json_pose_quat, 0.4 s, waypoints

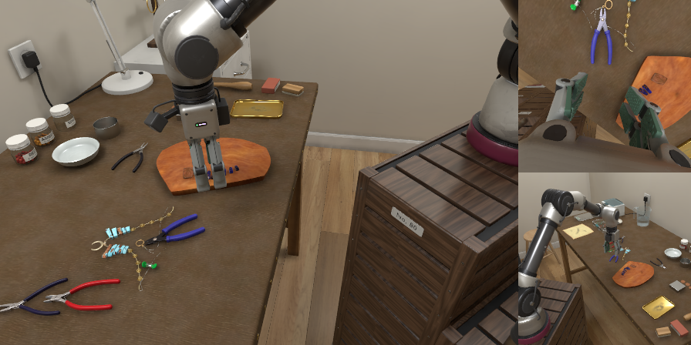R 489 528 116, 0 -1 -100, 95 -30 0, 66. Camera -24 717 520, 68 -39 -61, -53 -85 -4
{"arm": {"position": [0.489, 0.528, 0.116], "rotation": [0.004, 0.807, 0.591, -0.004], "gripper": 0.066}}

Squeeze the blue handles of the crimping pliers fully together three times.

{"arm": {"position": [0.477, 0.590, 0.095], "rotation": [0.001, 0.731, 0.682, -0.002]}}
